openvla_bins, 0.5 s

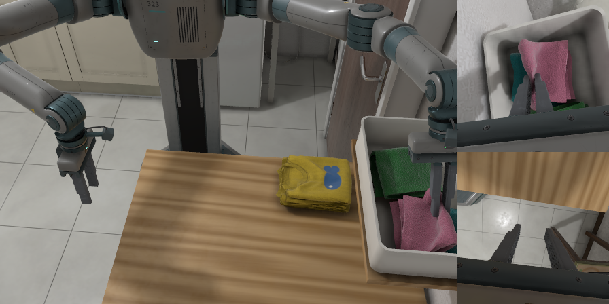R -364 102 1225, 1 72 69, -9 69 -72, 51. L 435 118 959, 11 91 40, -98 4 18, 9. Base. Camera 1184, -1 -68 -74

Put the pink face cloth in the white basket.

128 128 128 128 128 128 101 134 135 134 128 134 121 9 128 128 128
